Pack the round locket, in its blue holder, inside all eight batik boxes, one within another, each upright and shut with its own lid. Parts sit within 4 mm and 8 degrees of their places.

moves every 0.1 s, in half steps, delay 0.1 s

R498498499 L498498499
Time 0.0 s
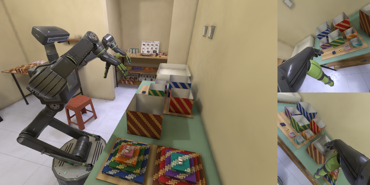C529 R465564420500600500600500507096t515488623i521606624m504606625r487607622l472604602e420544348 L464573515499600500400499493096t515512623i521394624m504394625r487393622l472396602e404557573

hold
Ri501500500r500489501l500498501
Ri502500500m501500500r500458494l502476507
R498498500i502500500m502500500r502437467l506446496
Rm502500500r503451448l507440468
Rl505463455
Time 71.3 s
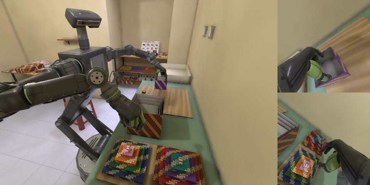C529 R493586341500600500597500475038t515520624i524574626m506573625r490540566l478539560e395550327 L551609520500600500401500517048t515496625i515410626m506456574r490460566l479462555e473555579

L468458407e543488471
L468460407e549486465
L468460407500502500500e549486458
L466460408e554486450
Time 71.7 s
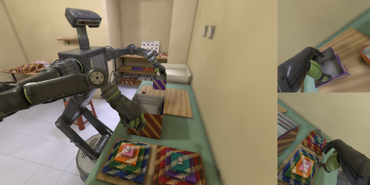C529 R493586340500600500597500475038t515520624i524574626m506573625r490540566l478539560e395550327 L545600500500600500402500518048t515496625i515410626m506456574r490460566l479462555e481553573

L466458408e555482444
L466458408498502501500e553478438
L469458409
L467460410501502502500
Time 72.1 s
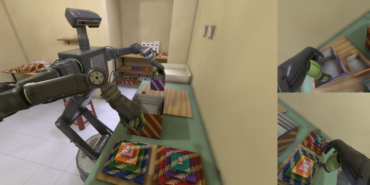C529 R493586340500600500597500475038t515520624i524574626m506573625r490540566l478539560e395550327 L537592479500600500402500519048t515497625i515410626m506456574r490460566l479462555e493549561

L467460410
L467460410500502500500
L467460410e534466410
L467458410
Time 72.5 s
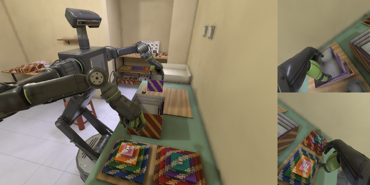C529 R493586340500600500597500475038t515520624i524574626m506573625r490540566l478539560e395550327 L530583459500600500402500520048t515497625i515410626m506456574r490460566l479462555e503544543

L467460410
L466464408498502501500
L468464407
L467466410499502498500
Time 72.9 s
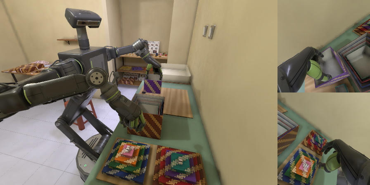C529 R493586340500600500597500475038t515520624i524574626m506573625r490540566l478539560e395550327 L523575438499600500402499521048t515497625i515410626m506456574r490460566l479462555e508537522

L467466410e492468404
L467468410
L468480416500502500500
L472500425
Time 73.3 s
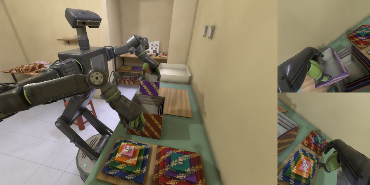C529 R493586340500600500597500475038t515520624i524574626m506573625r490540566l478539560e395550327 L516569417500600500402500522048t515497625i515410626m506456574r490460566l479462555e506531501

L480528442
L483554458
L490570480e501534476
L497572495e506534494
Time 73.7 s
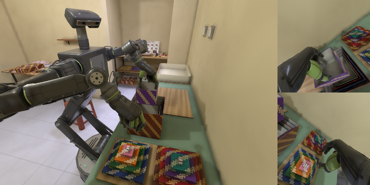C529 R493586340500600500597500475038t515520624i524574626m506573625r490540566l478539560e396550327 L512577405500600501403500522048t515497625i515410626m506456574r490460566l479462555e503534487

L499560503e506532499
L498542504e504526500
L498522504e502514499
L499510503e500506496
